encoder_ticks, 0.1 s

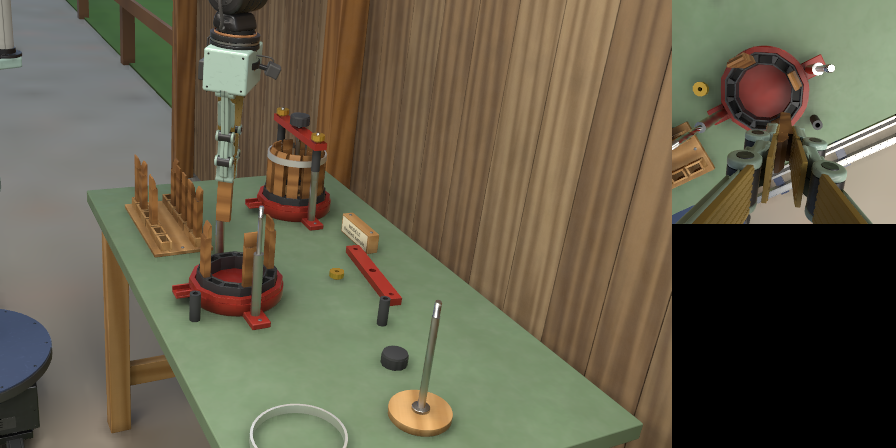R joints -10 48 82 0 51 -23, 908 156 301, -3 0 -100, 54 -84 -1, 13. Torso joints 239. Base. Camera 1955 -819 832, -57 72 -40, 76 65 9
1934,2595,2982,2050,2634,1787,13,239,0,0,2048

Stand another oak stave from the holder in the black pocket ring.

1940,2640,2959,2050,2592,1741,0,239,0,0,2048
